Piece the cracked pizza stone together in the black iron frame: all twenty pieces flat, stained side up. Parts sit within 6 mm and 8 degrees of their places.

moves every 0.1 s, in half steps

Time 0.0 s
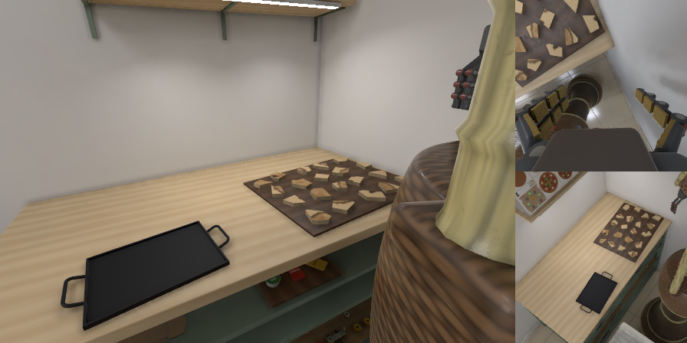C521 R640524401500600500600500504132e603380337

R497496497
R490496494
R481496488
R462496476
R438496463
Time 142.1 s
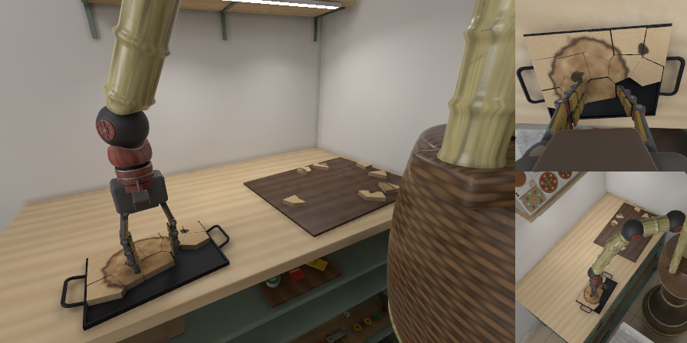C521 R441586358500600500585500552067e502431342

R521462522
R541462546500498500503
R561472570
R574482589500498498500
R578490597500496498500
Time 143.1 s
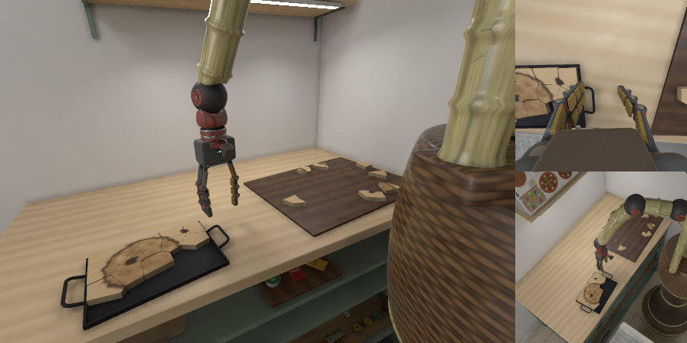C521 R474578399499600500583501556070e521419368

R582496598501496498500
R580496598501496498500
R580498596502496500500
R580498596502496500500
R580496598
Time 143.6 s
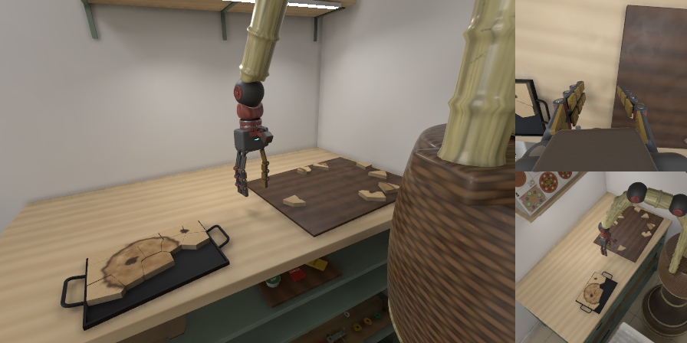C521 R496578426499600499580501559070e535420385

R580496598502496500500
R582496596
R580496598504496499500
R578496599
R580496596501496498500
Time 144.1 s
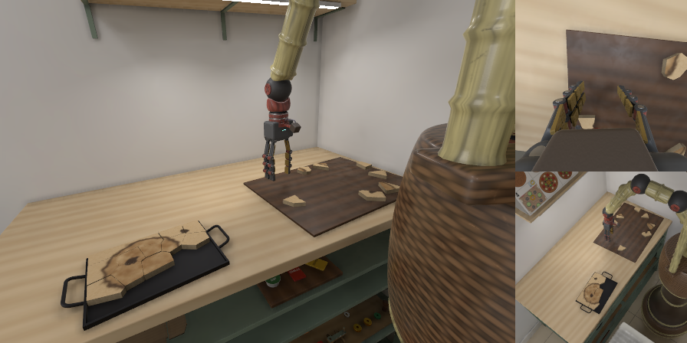C521 R518578454499600500579501562070e549424400

R577496593
R572496588502496500500
R566496579502496500500
R560496570
R550498558502496500500
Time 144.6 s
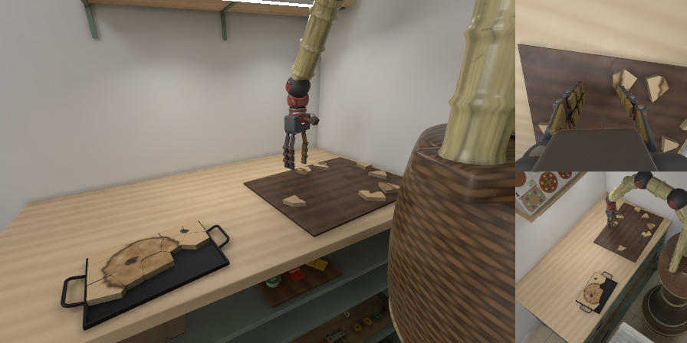C521 R537578477500600500577500564070e561430411

R542502548
R531506538
R525510527502498500500
R513512513
R505506505
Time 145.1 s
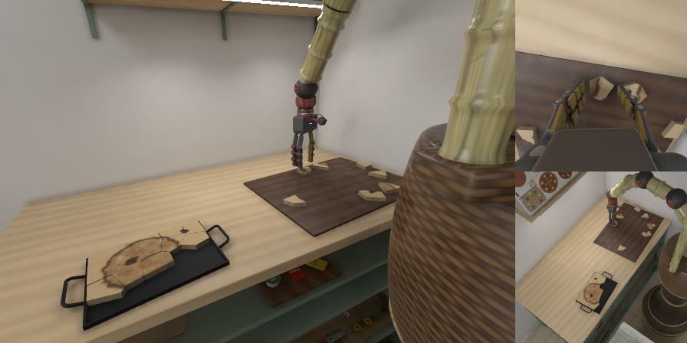C521 R544581487500600500575500566070e566436415

R503502497
R501498498
Re493502514
hold
hold
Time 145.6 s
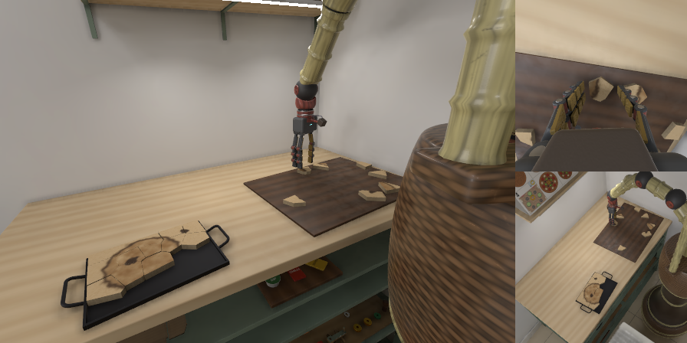C521 R544582487500600501575500566070e566436416

R503506495
R503512497
R503518497
R504516499502500500481
R503510497
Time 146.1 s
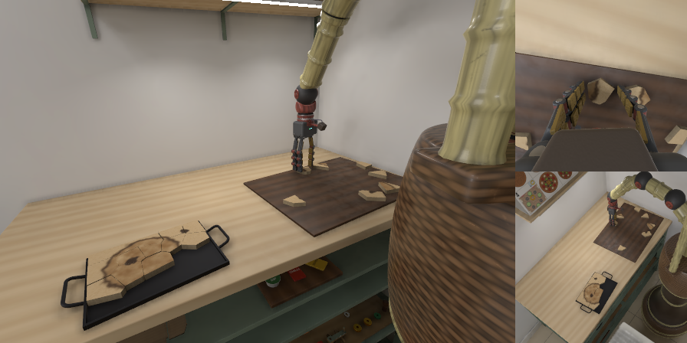C521 R545586487500600500575500566070e566439417

R501502498
hold
hold
hold
R501484498
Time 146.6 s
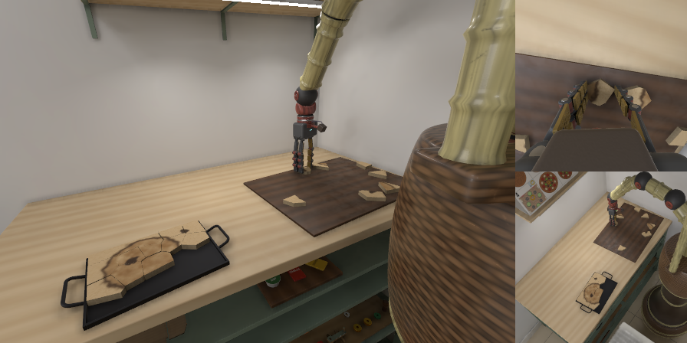C521 R545587487500600501575499566057e565440417

R499472494
R486460476500502500500
R471456453
R450464425
R435478404500502500500
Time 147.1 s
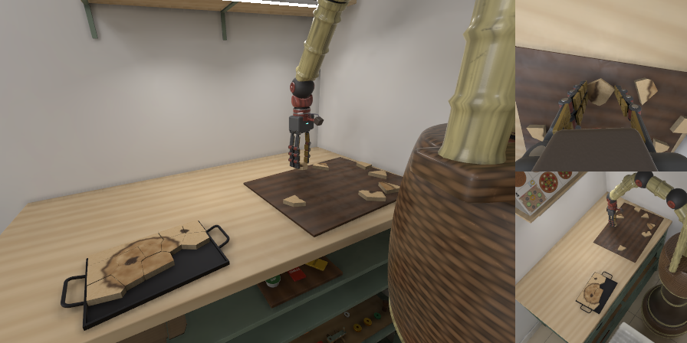C521 R538579478500600501575499566057e562429411

R428492396498504500500
R426494396
R428496396498502500500
R428496396498502500500
R428496396498504500500
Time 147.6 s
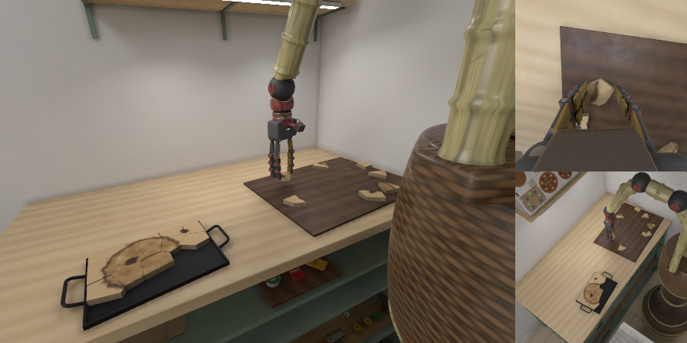C521 R517578449501600501577499564057e547421398

R426496396
R426496394499502502500
R426496394499502502500
R428496396498504500500
R428498396
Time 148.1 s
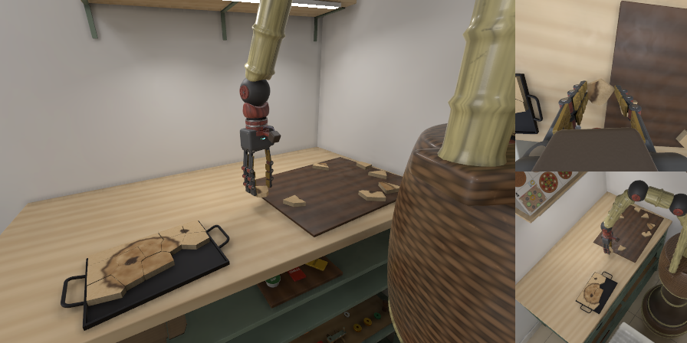C521 R497578421501600501579499561057e533417382

R426496396499502502500
R426496396499502502500
R426496396499504502500
R426496396
R429496399498502500500
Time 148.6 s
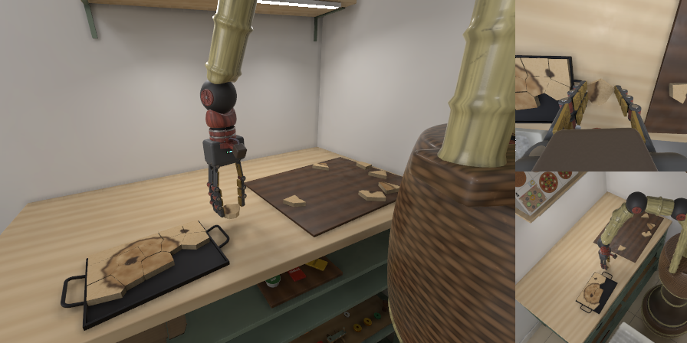C521 R476578393500600502581499559057e520417364

R433496405498502500500
R441498413499504502500
R447498424499504502500
R454500437
R461504447498502500500
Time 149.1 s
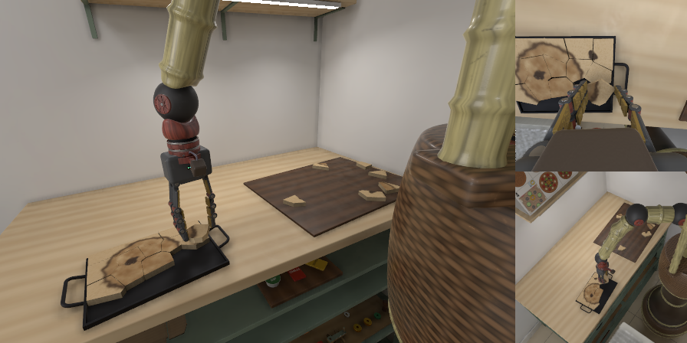C521 R460578371500600501582499557057e511419350

R472512459
R481514472499502502500
R492514485
R499508494
R501502498
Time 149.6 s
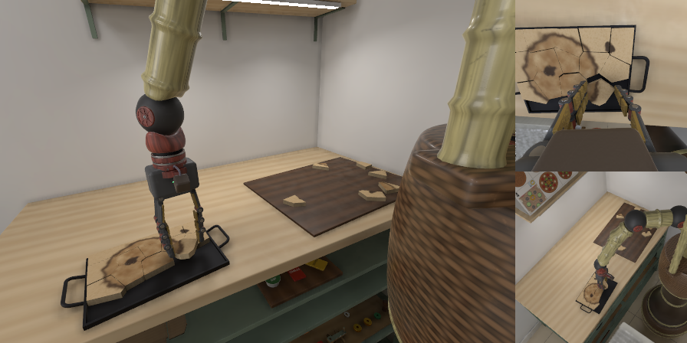C521 R456582364500600500583500556057e508423347

hold
hold
hold
R500500498
R500504498
R501506498
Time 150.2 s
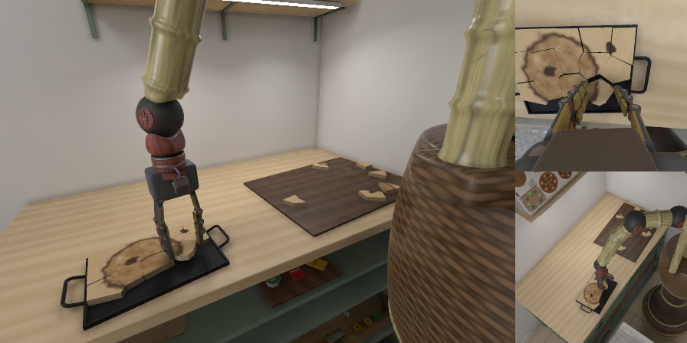C521 R455584364500600500583500556057e507424347

R502506500
R497506503
R493504506
R495502503
R498502500
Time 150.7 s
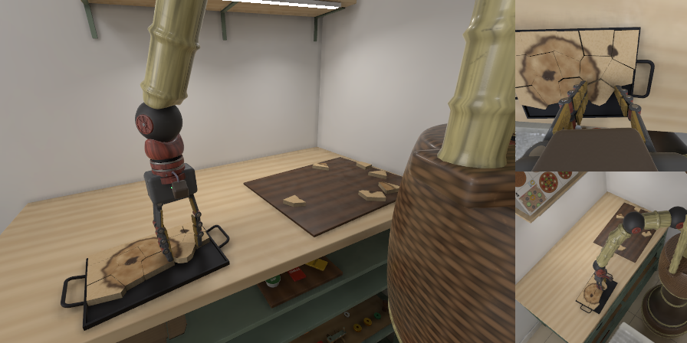C521 R454586365500600500583500556057e506427348

hold
hold
hold
hold
R503498497500498500510
R503498497500498500506
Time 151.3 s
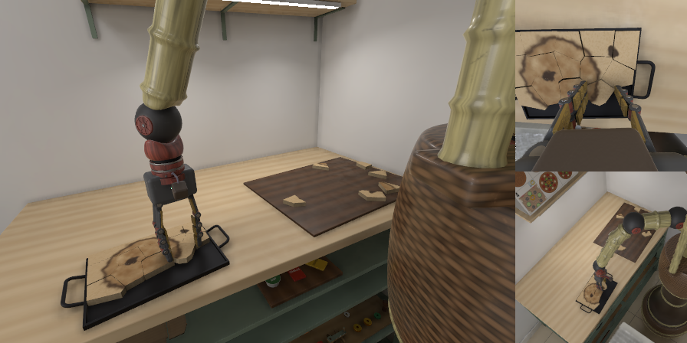C521 R454586365500600500582500557057e506427348

R503498497500500500500
hold
hold
hold
hold
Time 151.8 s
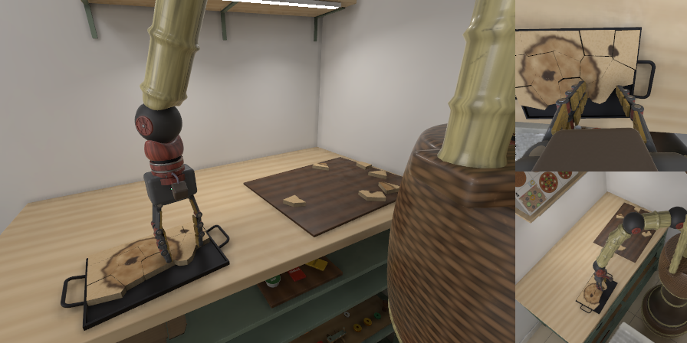C521 R454586365500600500583500556063e506427348

hold
R501490498
R501480498
R514468507500496500500
R534460523500490500500
R559462544500484500500
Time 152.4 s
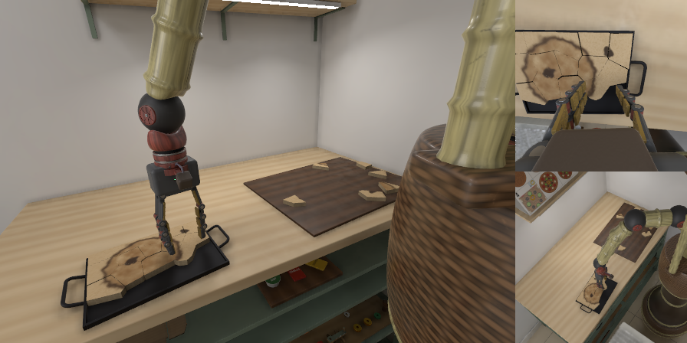C521 R456582367500600500581500558063e509422349

R582474561500474500500
R594488570500466500500
R597494572500464500500
R597496572502466500500
R597496572501466498500
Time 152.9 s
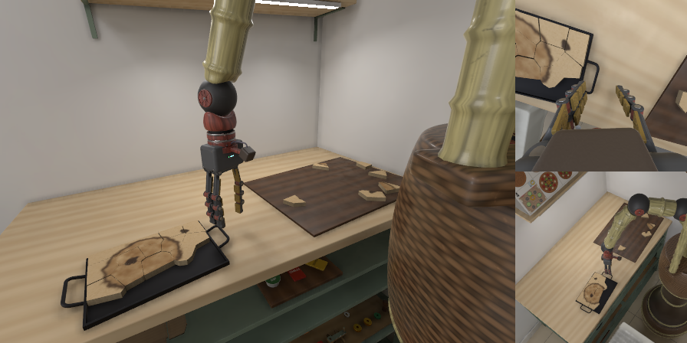C521 R478578384499600500562501578063e522414362

R599498571501464498500
R599498571502464500500
R596498570502464500500
R592496569501466498500
R585496564503466497500
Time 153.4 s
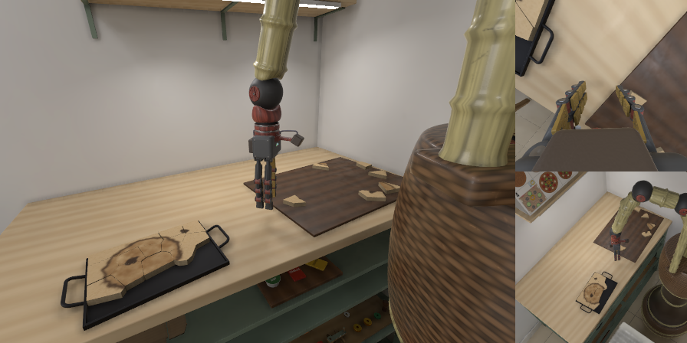C521 R507578406499600500530501595063e537412377

R575496557504464499500
R564498547502464500500
R557502540501466498500
R547506532501470498500
R535510525501478498500
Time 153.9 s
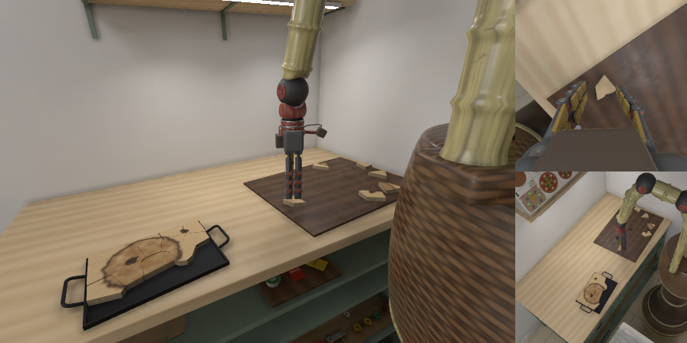C521 R523579418499600500501500600063e547412386

R522510515502488500500
R512510506502494500500
R504506499
hold
Re487502522
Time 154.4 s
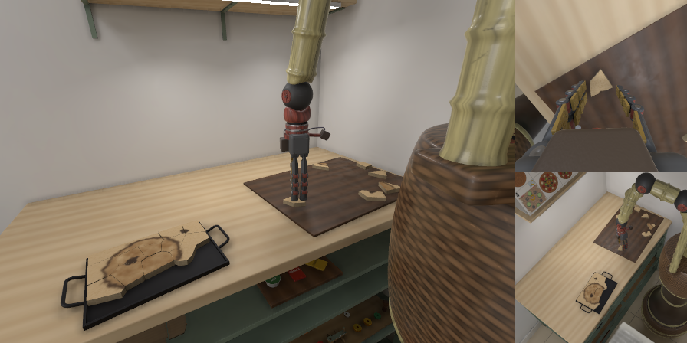C521 R527582421500600501492499600063e548415388

hold
hold
hold
R501506498
R502514500500502500500
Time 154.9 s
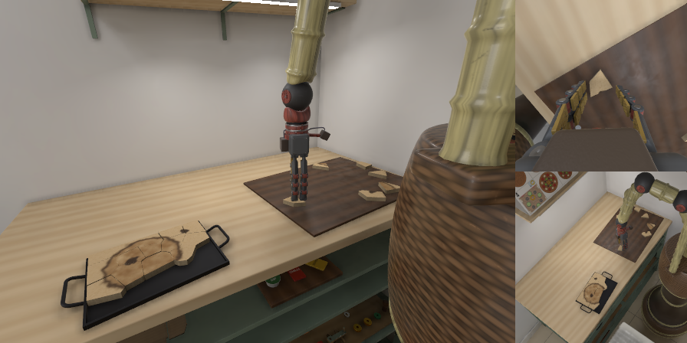C521 R527582421500600501492499600063e547415390

R502518500
R502516500500500502483
R503512497
Re489510513
hold
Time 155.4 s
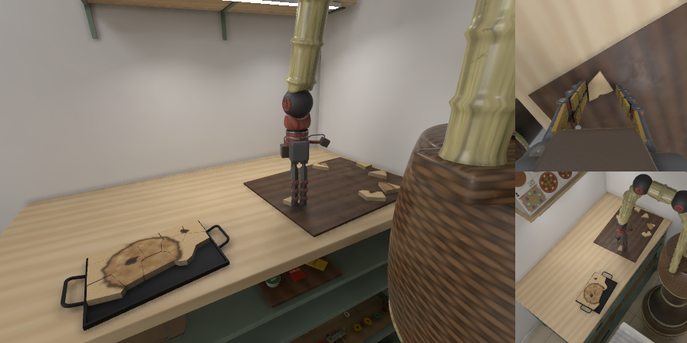C521 R527587421500600501493499600063e546418392

hold
R501498498
hold
hold
hold
hold
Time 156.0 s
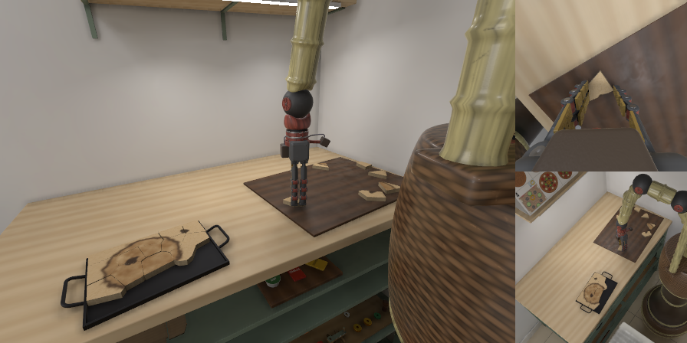C521 R527587421500600501493499600052e546418392

R501486498
R497472497500502500500
R483460481500512500500
R462456462500524500500
R438468436500540500500
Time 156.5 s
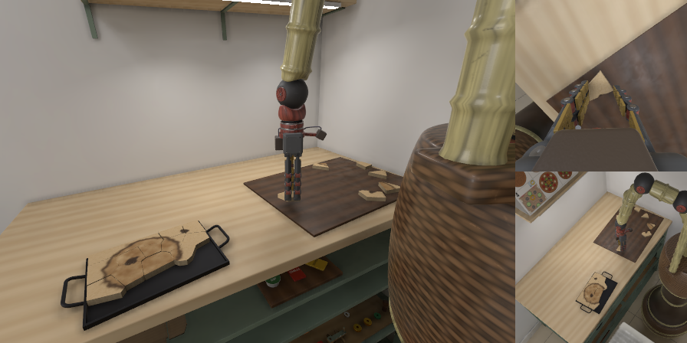C521 R522580417500600501502499600052e544412387

R418480421500554500500
R410492412498562500500
R408494413498562500500
R410496412499562502500
R410496412499564502500
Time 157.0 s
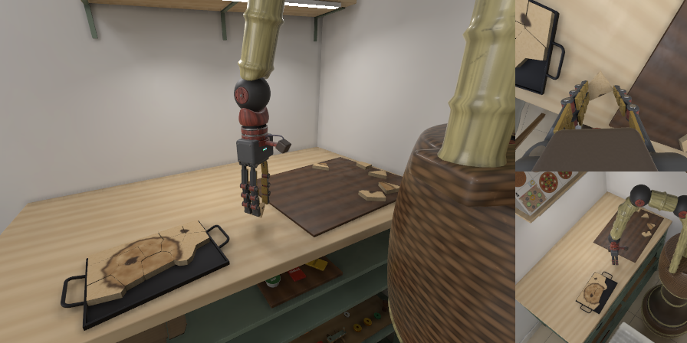C521 R495578393501600502560498580052e529411369

R414496413499564502500
R417498419499564502500
R425500427499564502500
R436500435499564502500
R444502445499562504500
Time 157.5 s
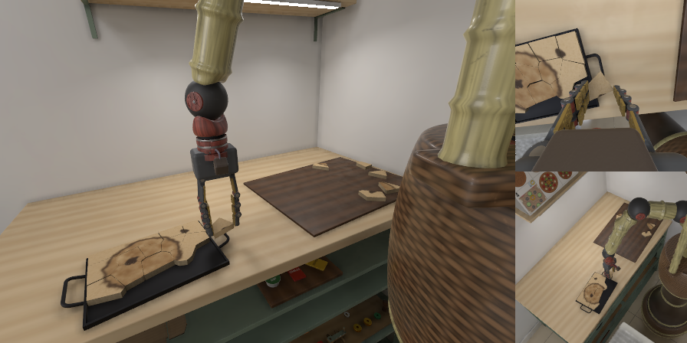C521 R476578374501600501593499538052e517414354

R455506455499560502500
R466510467499548502500
R478514476499532502500
R491514486499516502500
R499510494
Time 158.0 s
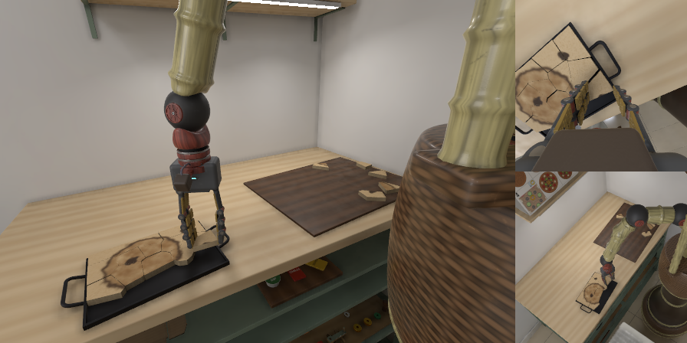C521 R467582366499600500600501501052e512418349

R501504498500500500500
hold
hold
hold
R501500498
R501504496
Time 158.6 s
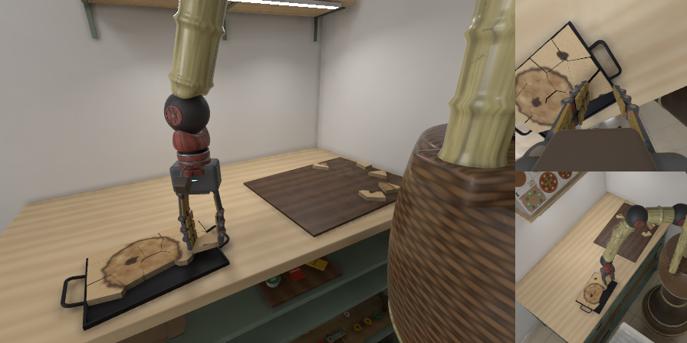C521 R467583366500600500600500501052e511419349

R501506496
R501506498
R500506500
R499504502
R498502500
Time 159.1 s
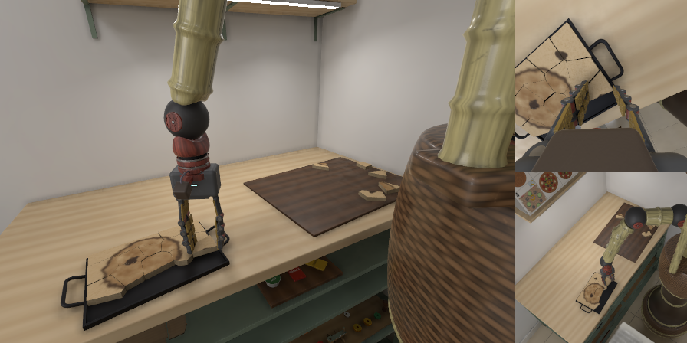C521 R467586366500600500600500501052e510422350

R501502498
hold
hold
hold
R502498500500500498510
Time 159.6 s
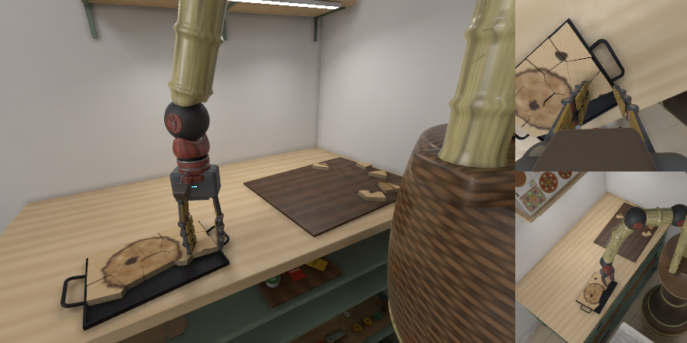C521 R466586366500600500600500501052e510422350

R502498500500500498506
R502498500500500500500
hold
hold
hold
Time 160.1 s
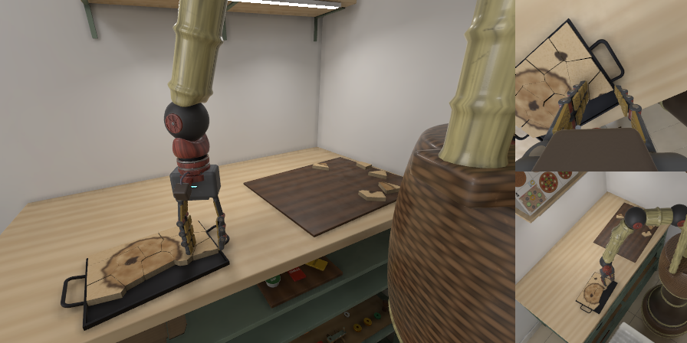C521 R466586367500600500600500501058e509422350

R501496498
R501486498
R506472501
R524462517
R547462536500498500491
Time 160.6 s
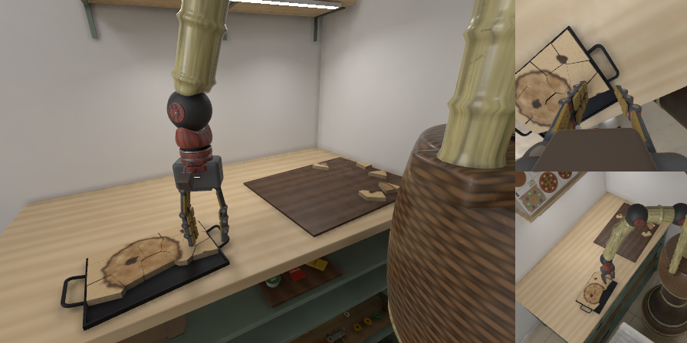C521 R470581369500600500600500501058e512418351

R569470560500496500500
R586482577500494498500
R593492581
R595496581501496498500
R595496581504494499500
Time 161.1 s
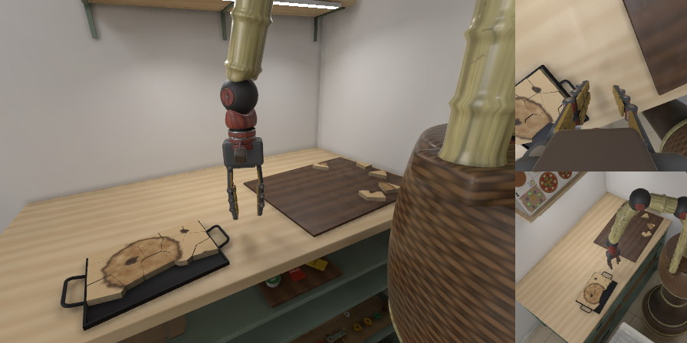C521 R490578388500600499600500505049e525412365

R597498580503494497500
R595498581501494498500
R595498581501494498500
R595496583501494498500
R595496583501494498500
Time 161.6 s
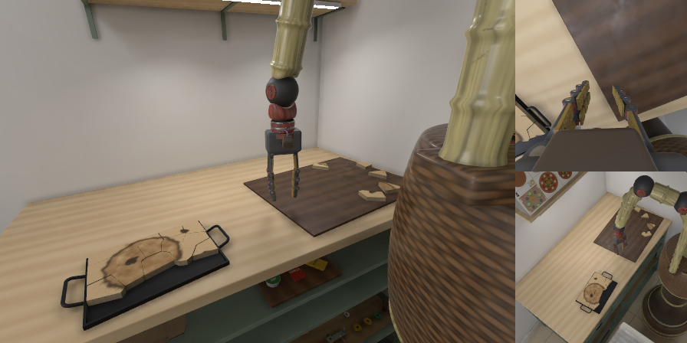C521 R518578413500600500599500511049e541411381

R595498583503494497500
R595498583503494497500
R595498583
R595498583501496498500
R595496583501494498500
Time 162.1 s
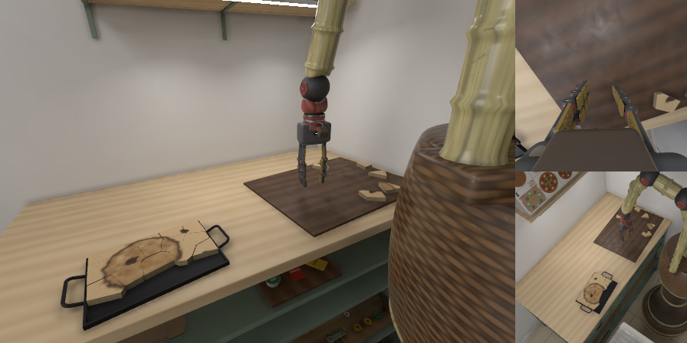C521 R542578433501600500599499515049e559412395

R595496583501494498500
R595498583501494498500
R595498583503494497500
R595496583503494497500
R594496585501494498500
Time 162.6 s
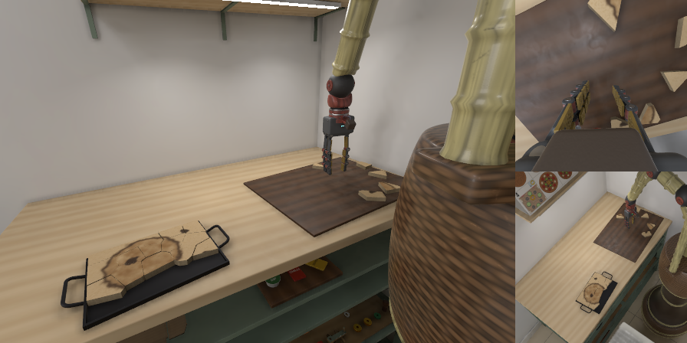C521 R567578456502600501598498521049e577416406

R595496583501494498500
R593498583
R590496580504496499500
R585496575501494498500
R577496568501494498500
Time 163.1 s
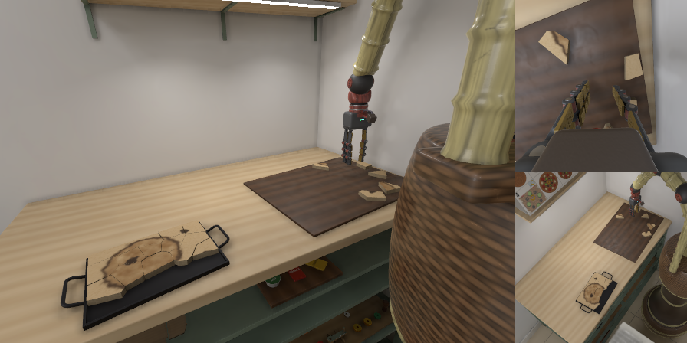C521 R594578480502600501597497526049e592424414

R569498560501494498500
R559500550502494500500
R549502542504494499500
R538506530
R525510521501498498500
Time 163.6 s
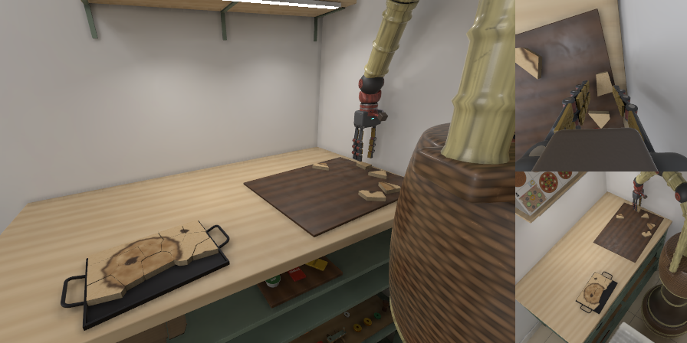C521 R607580492503600502595497530049e601431419

R515510511
R507508503
R502504500
hold
hold
hold
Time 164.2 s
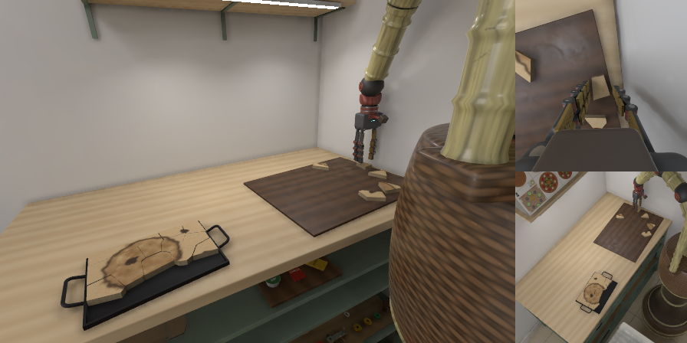C521 R609582493504600502595496531049e602435420

hold
R501506496
R501514496
R501518496
R501516498500500500482
R501510496
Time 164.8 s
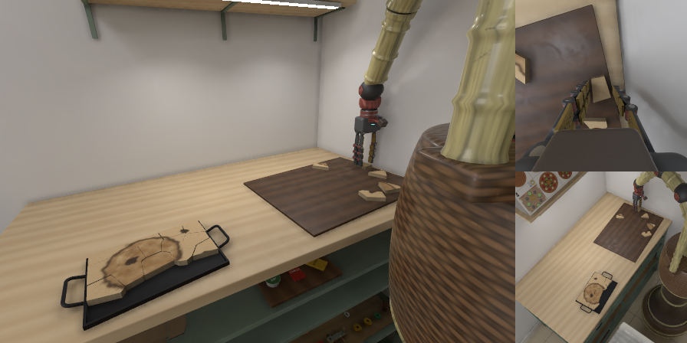C521 R609586493504600502595496531049e602438421

R501504496
hold
R500496498
hold
hold
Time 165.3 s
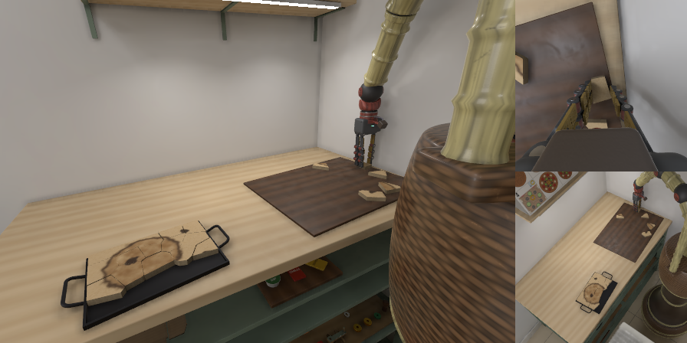C521 R609587493504600502595496531038e602438421

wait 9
Re500538475
Re500538475
hold
hold
hold
hold
hold
hold
R501484496
R498470492
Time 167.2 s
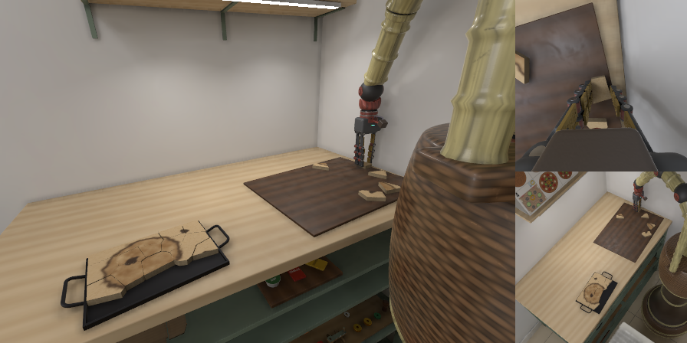C521 R609586493504600502595496531037e602437421

R481458480500504502500
R457458459500508502500
R432466436500514500500
R411482416498520500500
R401492410498522500500
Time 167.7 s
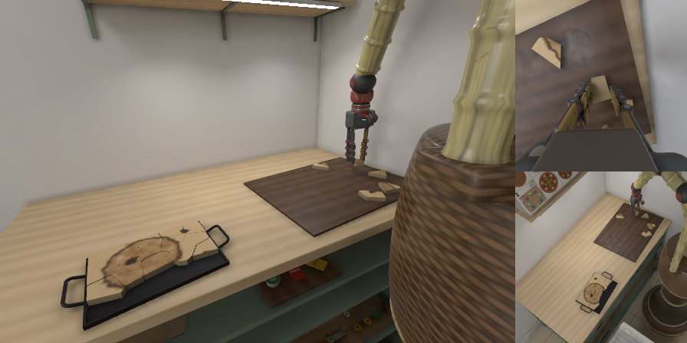C521 R595578480503600503598496521037e593424414

R401496410499524502500
R403498410499524502500
R404498407499524502500
R405498409499524502500
R405496409499522502500
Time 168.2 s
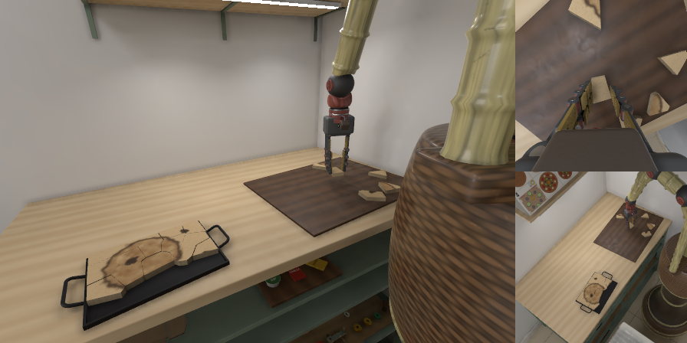C521 R565578453503600502600497496037e576416405

R405496409499522502500
R403498410499524502500
R403498410499524502500
R403498410500524502500
R404496407499524502500
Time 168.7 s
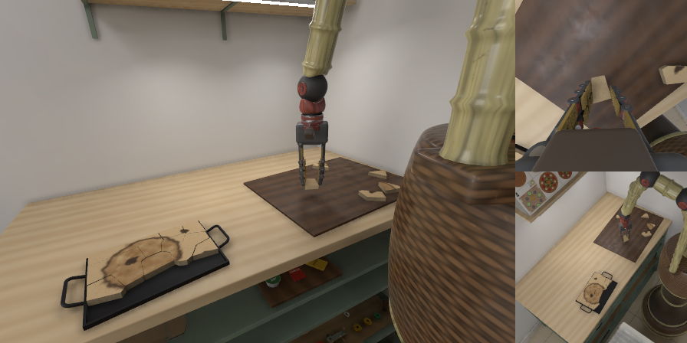C521 R538578429503600502597498474037e557412393

R404496407499524504500
R403496410499524504500
R403498410499524502500
R403498412499524502500
R403498410499524502500
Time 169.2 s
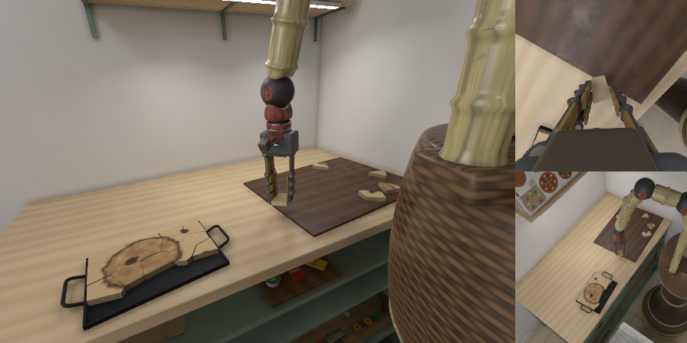C521 R511578404502600502588499453037e539411377

R401496410499522502500
R401496410499522502500
R403496410499524504500
R401496410499524504500
R401496410499524502500
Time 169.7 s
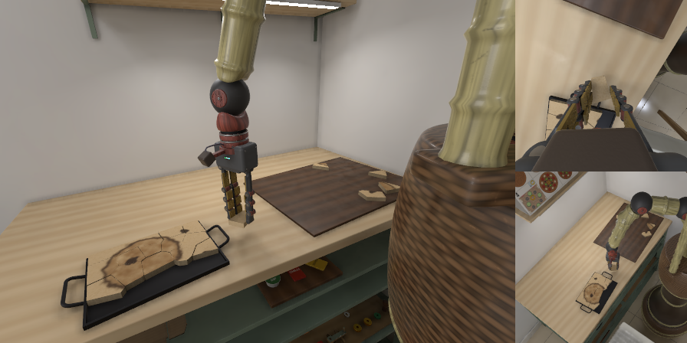C521 R484578380502600502576500435037e524413359

R401496408499524502500
R403496408499524502500
R403498410499524502500
R401496410499524502500
R401496410499524502500
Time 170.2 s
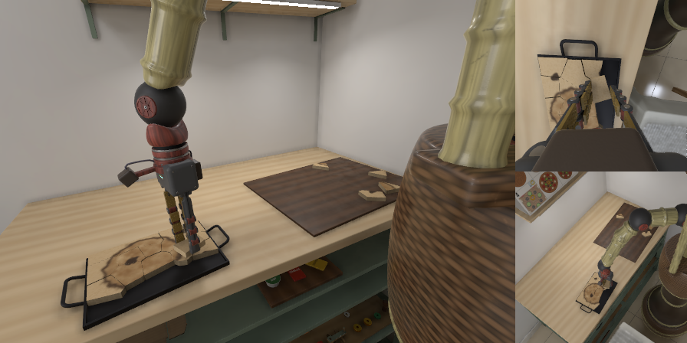C521 R458578356502600502560500420037e511418342

R403496412499524504500
R411498416499524504500
R419496426499522502500
R432496438499522502500
R460496462499514502500
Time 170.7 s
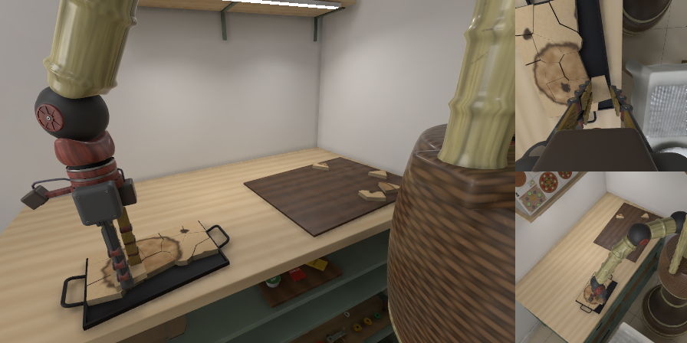C521 R436578336501600501541501409037e502426329

hold
hold
R502496501
hold
Re530542497
